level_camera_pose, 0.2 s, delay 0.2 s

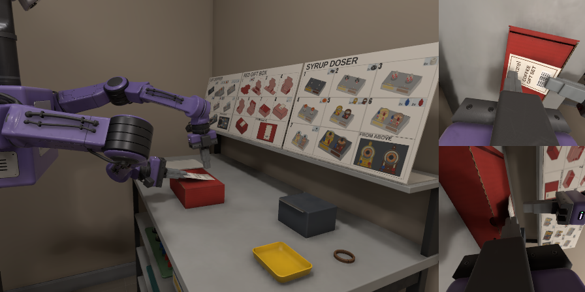R -126 273 913, 90 21 39, 19 -98 8, 0. L -43 243 948, 16 99 6, -90 17 -39, 0. Base. Camera 1225, 0 18 98, 100 -2 0
R468568478590521539519402508000 L489561487516599506410517461000 B500500500

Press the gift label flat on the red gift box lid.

L489570487516598506410517461000
